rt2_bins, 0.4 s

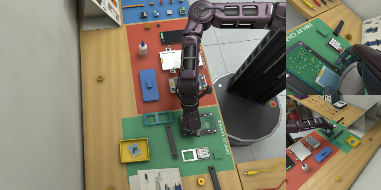R 458 -341 27, -5 9 -99, 86 51 0, 31, tips 13 10 91, 13 69 92, 5 37 62, -8 34 55, -18 33 50. Base. Camera 736 -440 901, -34 -15 -93, -38 93 -1

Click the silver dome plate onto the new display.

0 176 159 133 135 133 128 151 128 128 128 129 128 129 128 128 128 128 128 128 128 128 128 128 128 128
